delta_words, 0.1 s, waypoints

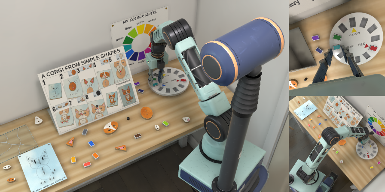R 30 1259 1399, -4 100 8, 89 0 45, 37. Base. Camera 1314, -2 70 71, 100 2 0

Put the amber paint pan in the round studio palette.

R left 1 up 12 near 16 ccw 5 B500499500
